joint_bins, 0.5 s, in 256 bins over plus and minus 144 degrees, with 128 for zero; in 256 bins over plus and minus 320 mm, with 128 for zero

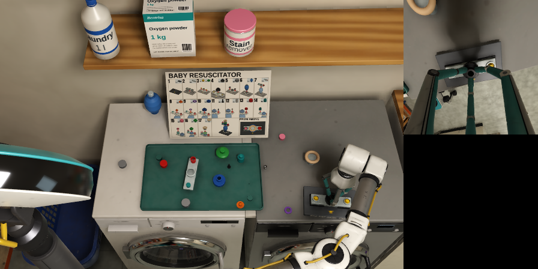R joints 83 77 -85 51 -89 86 -70, 480 -702 64, 0 0 -100, -73 -69 0, 20, tips 0 -16 199, 14 8 200, -14 8 199. Torso joints 363. Base. Camera -200 -289 1564, 54 5 -84, 3 -100 -4

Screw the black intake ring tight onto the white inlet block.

126 128 130 128 128 128 184 7 128 128 128 128 128 128 128 128 128 128 128 128 128
